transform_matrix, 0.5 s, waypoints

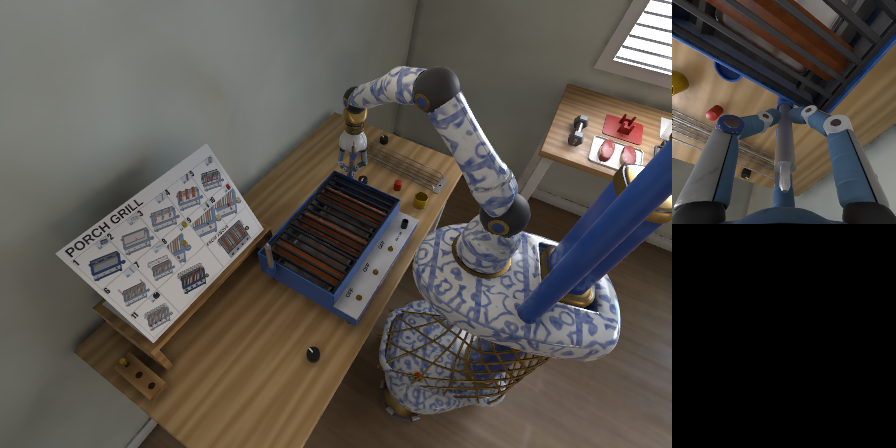R 496 -248 174, -2 2 -100, 97 -25 -2, 11, tips 0 -13 146, 13 8 146, -12 6 147. Base. Camera 303 679 1020, 16 -61 -77, -96 -28 3
matrix: 0.254 0.967 -0.019 0.496 0.967 -0.254 0.021 -0.248 0.016 -0.024 -1.000 0.174; gripper: 0.011; thumb: 0.000 -0.013 0.146; index: 0.013 0.008 0.146; middle: -0.012 0.006 0.147
base: 0.000 0.000 0.000

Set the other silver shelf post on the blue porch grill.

matrix: 0.254 0.967 -0.019 0.496 0.967 -0.254 0.022 -0.248 0.016 -0.024 -1.000 0.173; gripper: 0.016; thumb: 0.000 -0.016 0.146; index: 0.015 0.009 0.146; middle: -0.014 0.007 0.147
